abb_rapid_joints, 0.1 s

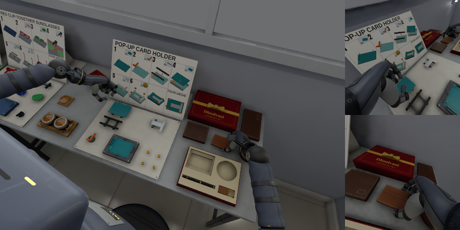R joints 31 47 -34 93 56 -53 32, 597 -251 22, 0 39 -92, 100 0 0, 37, tips 16 10 124, 15 80 126, 6 44 65, -10 41 58, -21 40 53. L joints 65 79 -73 105 106 -45 4, 501 301 140, -14 -41 -90, -94 34 0, 9, tips 17 -30 107, 17 -64 108, 7 -43 74, -10 -40 66, -22 -39 59. Torso joints 689. Base. Camera 134 -165 785, 53 22 -82, 44 -90 4
T_ROB_R: MoveAbsJ [30.7,46.6,-34.1,92.9,55.5,-53.1,32.5], vmax, fine, tool0;
T_ROB_R: g_MoveTo 37.0;
T_ROB_R: Set_thumb [15.6,10.1,124.4];
T_ROB_R: Set_index [15.4,80.1,125.7];
T_ROB_R: Set_middle [6.1,44.1,65.3];
T_ROB_R: Set_ring [-9.6,40.6,57.8];
T_ROB_R: Set_little [-21.4,40.3,52.5];
T_ROB_L: MoveAbsJ [65.3,78.7,-72.5,105.1,106.5,-45.4,4.5], vmax, fine, tool0;
T_ROB_L: g_MoveTo 9.3;
T_ROB_L: Set_thumb [17.4,-29.6,106.7];
T_ROB_L: Set_index [17.5,-64.3,108.3];
T_ROB_L: Set_middle [6.5,-43.5,74.2];
T_ROB_L: Set_ring [-10.0,-40.1,65.8];
T_ROB_L: Set_little [-21.7,-39.2,59.2];
Set_torso [689.2];
Set_base [0.0,0.0,0.0];

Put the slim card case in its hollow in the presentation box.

T_ROB_R: MoveAbsJ [30.8,49.0,-33.3,99.6,54.6,-57.1,36.3], vmax, fine, tool0;
T_ROB_R: g_MoveTo 22.3;
T_ROB_R: Set_thumb [16.0,23.1,123.4];
T_ROB_R: Set_index [16.3,69.0,124.5];
T_ROB_R: Set_middle [6.1,44.6,62.9];
T_ROB_R: Set_ring [-10.1,41.4,56.6];
T_ROB_R: Set_little [-21.3,41.0,50.9];
T_ROB_L: MoveAbsJ [65.3,78.8,-72.5,105.2,106.5,-45.4,4.5], vmax, fine, tool0;
T_ROB_L: g_MoveTo 8.9;
T_ROB_L: Set_thumb [17.6,-30.2,106.9];
T_ROB_L: Set_index [17.4,-64.3,108.3];
T_ROB_L: Set_middle [6.5,-43.5,74.5];
T_ROB_L: Set_ring [-10.1,-40.3,65.3];
T_ROB_L: Set_little [-21.4,-39.2,59.2];
Set_base [0.1,0.0,0.0];
